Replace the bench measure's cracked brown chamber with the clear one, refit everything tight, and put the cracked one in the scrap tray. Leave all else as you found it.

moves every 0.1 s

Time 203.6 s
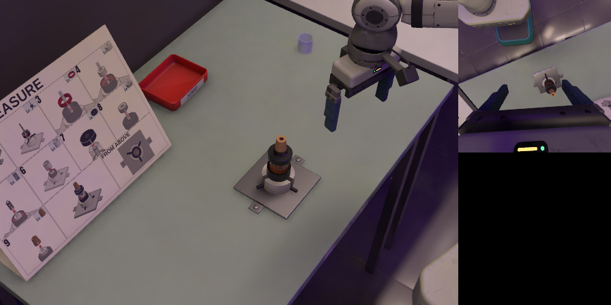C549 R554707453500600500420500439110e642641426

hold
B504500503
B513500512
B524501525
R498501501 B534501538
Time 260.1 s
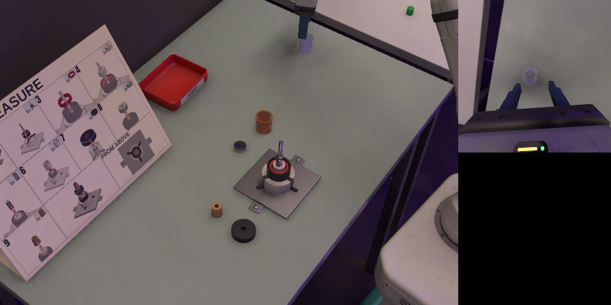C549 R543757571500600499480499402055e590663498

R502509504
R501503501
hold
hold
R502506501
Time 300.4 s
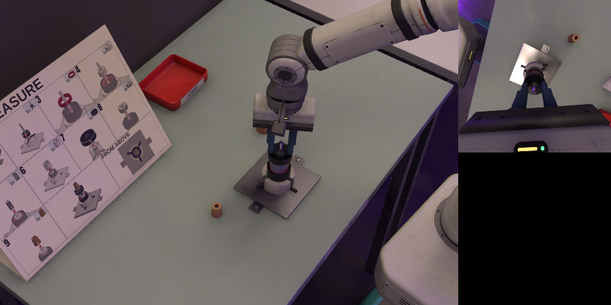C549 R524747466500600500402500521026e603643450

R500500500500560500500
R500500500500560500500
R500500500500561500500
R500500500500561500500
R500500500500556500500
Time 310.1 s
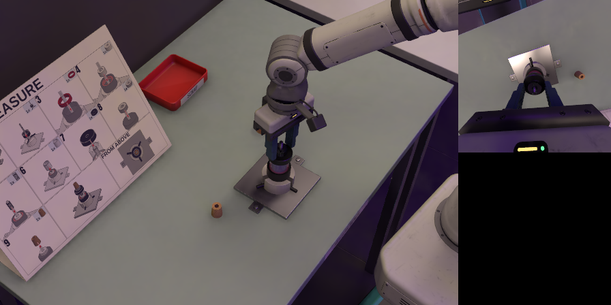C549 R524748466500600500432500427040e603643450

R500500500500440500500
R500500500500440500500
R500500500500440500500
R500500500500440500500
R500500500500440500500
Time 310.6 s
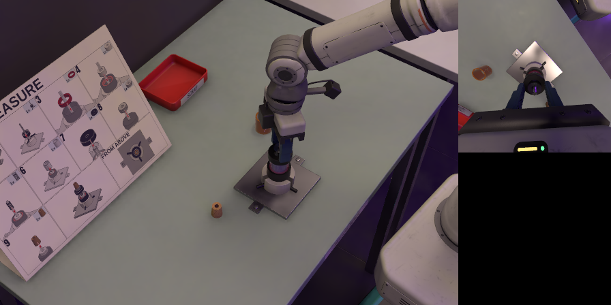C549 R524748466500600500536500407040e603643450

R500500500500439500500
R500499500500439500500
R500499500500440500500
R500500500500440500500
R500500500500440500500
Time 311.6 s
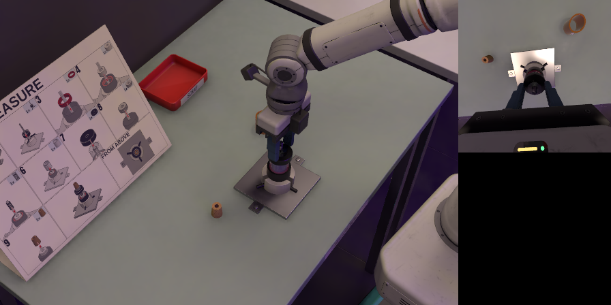C549 R524748466500600500554500584040e603643450

R500500500500477501500
hold
R500499500500500500500
hold
hold
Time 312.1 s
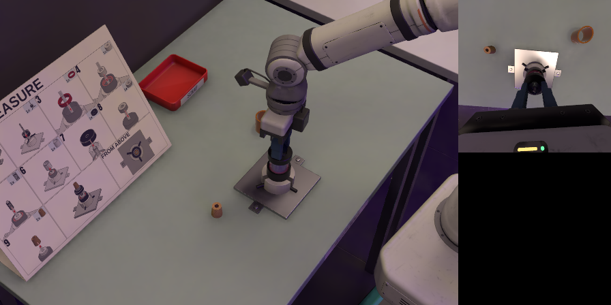C549 R524748466500600500544500590026e603643450

R501500500500511500500
R501500500500531500500
R501500500500546500500
R500500500500551499500
R500500500500552499500
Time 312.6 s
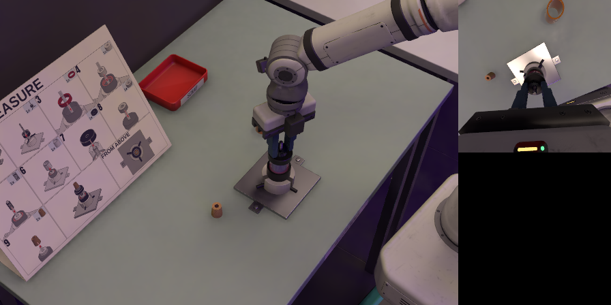C549 R524748466500600500591500542026e603643450

R500500500500552499500
R501500500500551500500
R501500500500551500500
R501500500500552500500
R500500500500552499500
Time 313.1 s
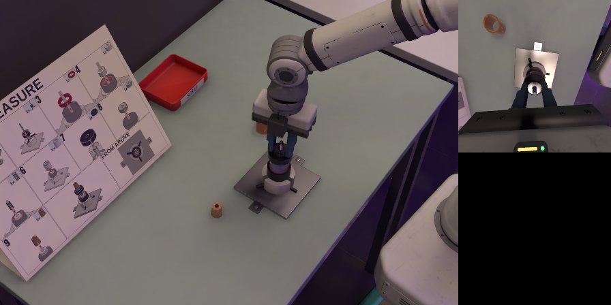C549 R524748466499600500587501450026e603643450

R500500500499551499500
R500500500499551500500
R501500500500548500500
R501500500500542500500
R500500500500537500500
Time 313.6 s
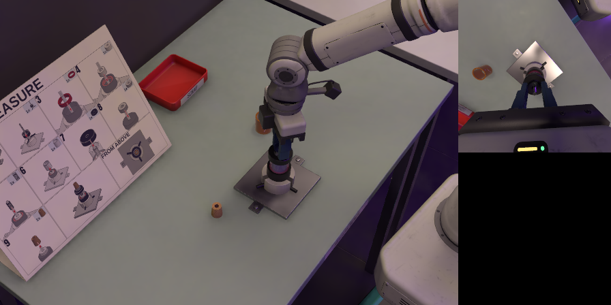C549 R524748466499600500519500402026e603643450

R500500500499535500500
R500500500499535500500
R500500500500535500500
R500500500500535500500
R500500500500535500500
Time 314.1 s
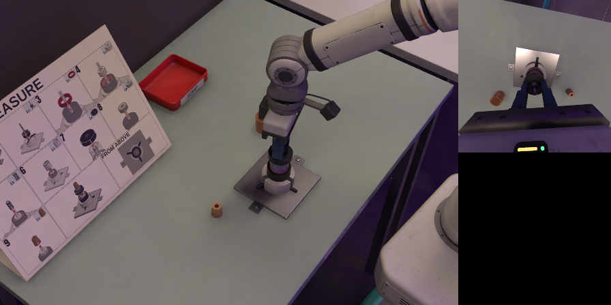C549 R524748466500600500457500410026e603643450

R500500500500535500500
R500500500500535500500
R500500500500536500500
R500500500500536500500
R500500500500528500500
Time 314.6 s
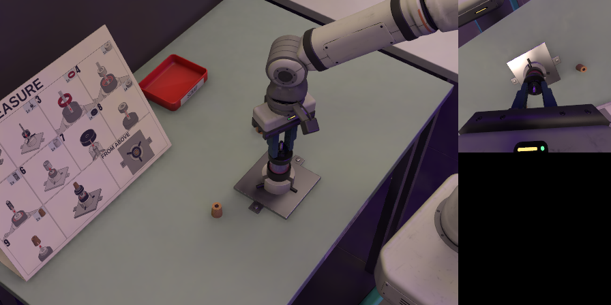C549 R524748466500600500412500452026e603643450

R500500500500514500500
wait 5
R500501500
hold
hold
R500501500500516500500
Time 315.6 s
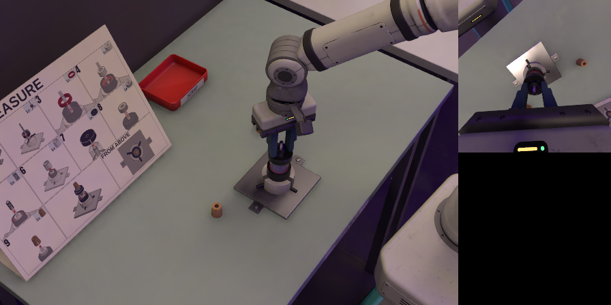C549 R524748466500600500409500458026e603643450

R500501500500532500500
R500501500500539500500
R500501500500540500500
R500501500500541500500
R500501500500540500500
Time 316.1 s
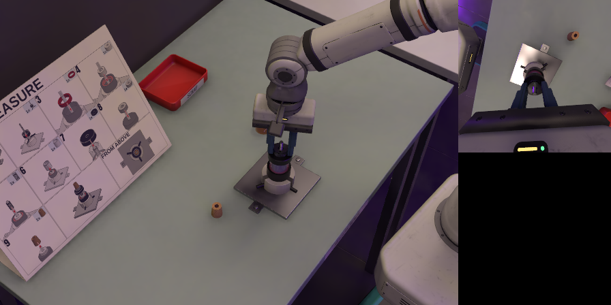C549 R524748466500600500402500522027e603643450

R500501500500539500500
R500501500500536500500
R500500500500524500500
hold
hold
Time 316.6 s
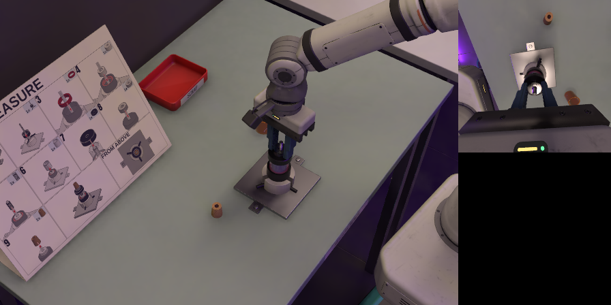C549 R524748466500600500423500564027e603643450

hold
R500500500500501500510
hold
hold
hold
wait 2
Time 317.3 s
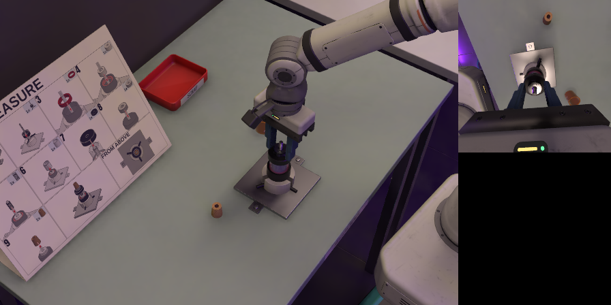C549 R524748466500600500424500565037e603643450

R500495500
R500486500500499500500
R499475500500490500500
R498468499500474500500
R491472494500462500500
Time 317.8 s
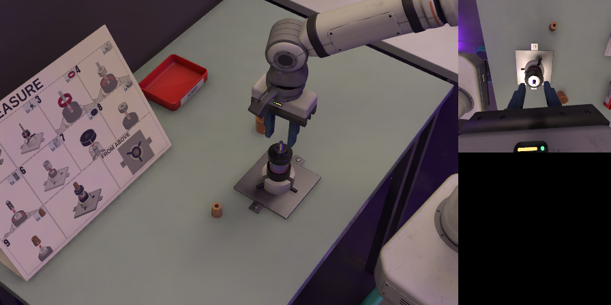C549 R523737466500600500410500544037e606643449

R480483488500455500500
R468495482500452500503
R460501477500451500500
R456507474500451500500
R456513474500451500500
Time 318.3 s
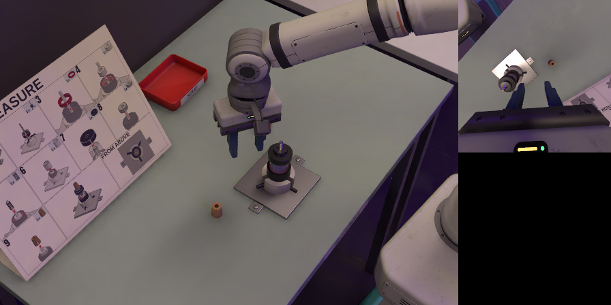C549 R505736454500600500409500458040e594646448

R461524477499451500500
R470535482499451500500
R480543489500453501500
R490545494500457501500
R497539498500468501500
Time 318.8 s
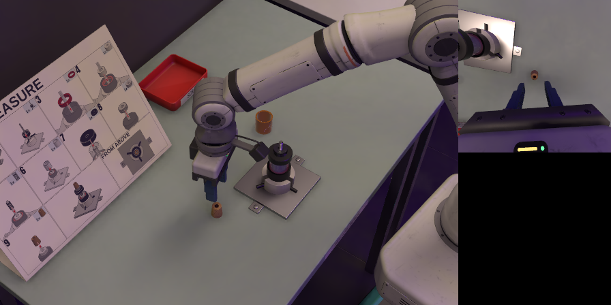C549 R493756447500600500471500404040e575654446

R500529500500484500500
R501517500500495500500
hold
hold
hold
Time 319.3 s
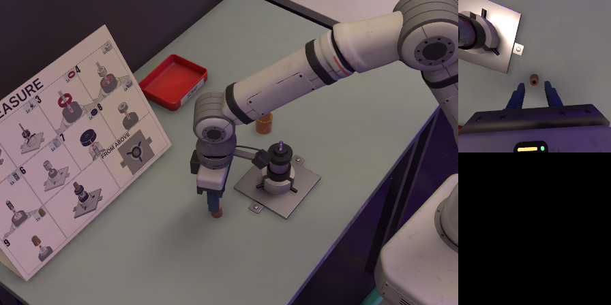C549 R493762447500600500480500402040e572656446

R500507501
R500514501
R500519501
R500520500
R500518500
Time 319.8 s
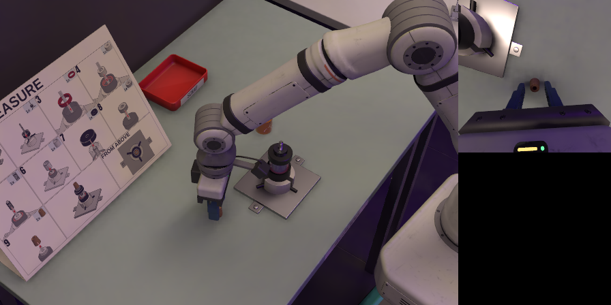C549 R493771447500600500480500402040e568658446

R500514500
R500507500
hold
hold
R500500500500500500470
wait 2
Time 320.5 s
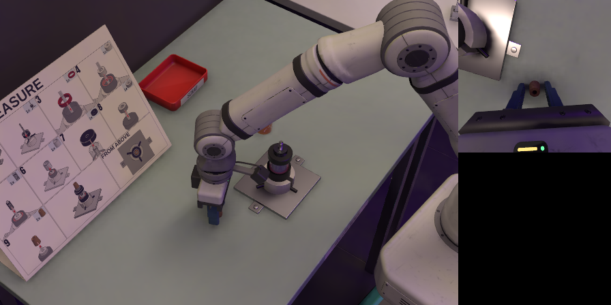C549 R493774447500600500480500402036e566659446

hold
hold
hold
hold
hold
R500490500
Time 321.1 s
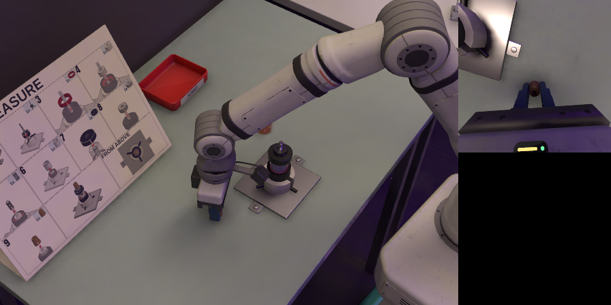C549 R493773447500600500480500402021e566659446

R500479500
R500466500
R500457500
R501451500
R504449502
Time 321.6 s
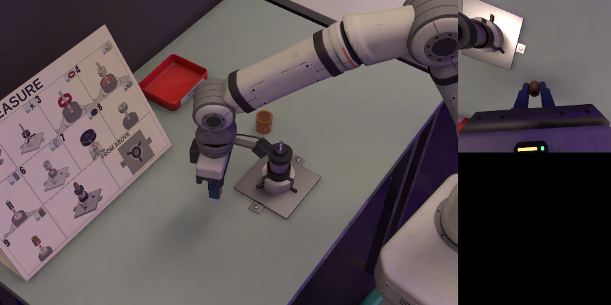C549 R493752447500600500480500402021e575654446

R511451506
R520456512
R530467518
R538479522
R544489525
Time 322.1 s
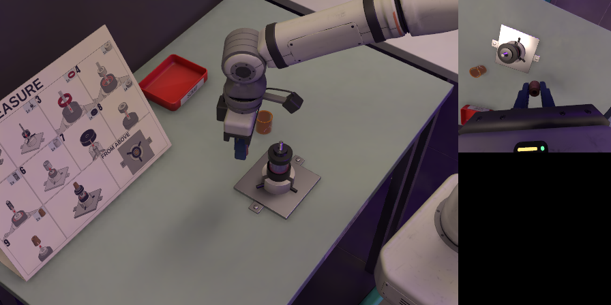C549 R507734456500600500480500402021e593646448

R545495525
R540500523
R532505518
R519510511
R509513505
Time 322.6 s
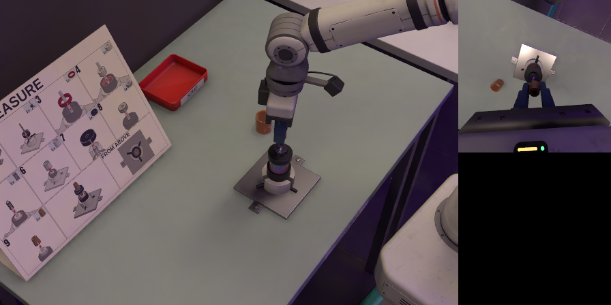C549 R524737466500600500480500402021e607642449

R503510502
hold
hold
hold
hold
R500502500
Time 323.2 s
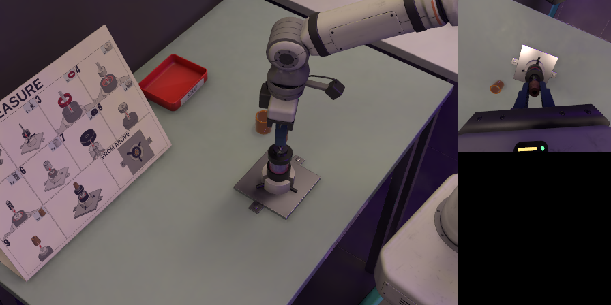C549 R524738466500600500480500402021e607643449

R500504500
R499505500
R500505500
R500505500
R500505500
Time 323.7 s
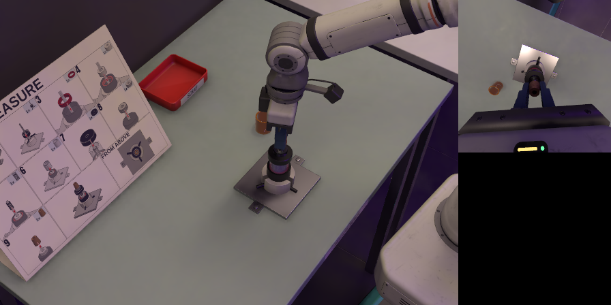C549 R524741466500600500480500402021e606643449

R500505500
R500505500
R500504500
R500505500
R500505500
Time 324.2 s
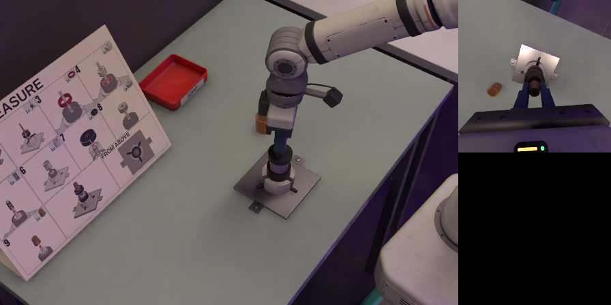C549 R524744466500600500480500402021e605643449

R500505500
R501505500
R501506500
R501508500
R501510500
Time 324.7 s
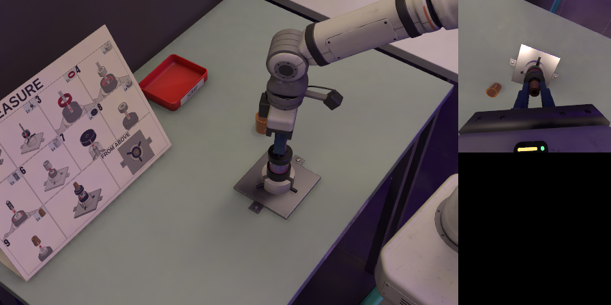C549 R524745466499600500480500402021e604643450

hold
R500510500
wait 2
R500506500
R500502500
R500498500
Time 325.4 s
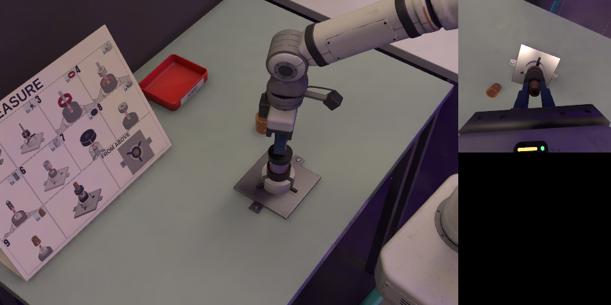C549 R524745466500600500480500402021e604643449

R500496500
R500495500
hold
hold
hold
R501502500
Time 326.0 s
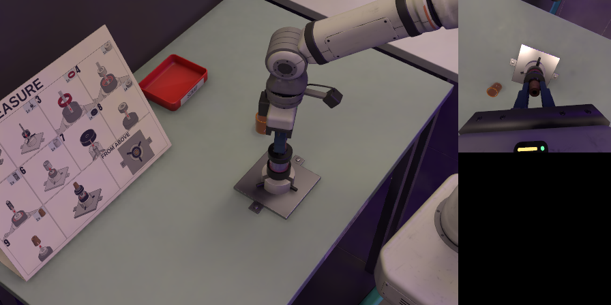C549 R524744466500600500480500402021e605643449

R501505500
R500504500
hold
R500501500
hold
R500501500500500500510
hold
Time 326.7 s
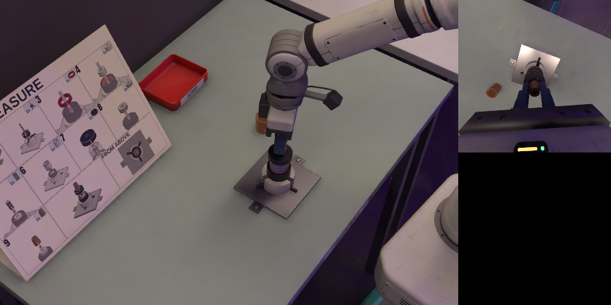C549 R524745466500600500480500402021e604643450

hold
hold
R500498500
R500490500
R500481501
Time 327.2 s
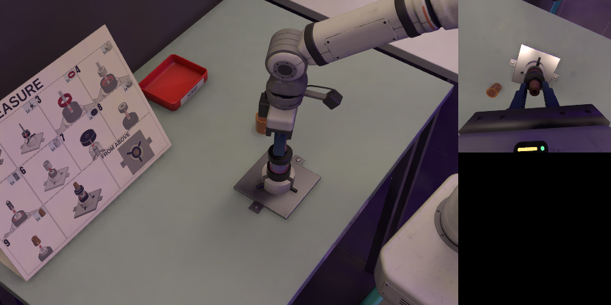C549 R524743466500600500480500402031e605643449

R500473503
R499470507500500500524
R497479520
R495491533
R493500545
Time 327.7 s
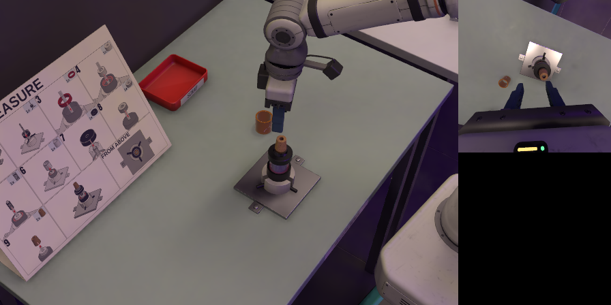C549 R523732474500600500480500402049e606643450

R493504550
R494509552
R494515550
R495526543
R496537533
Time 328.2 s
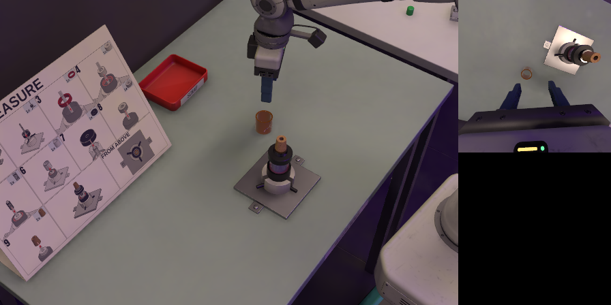C549 R519741502500600499480500402055e592648463

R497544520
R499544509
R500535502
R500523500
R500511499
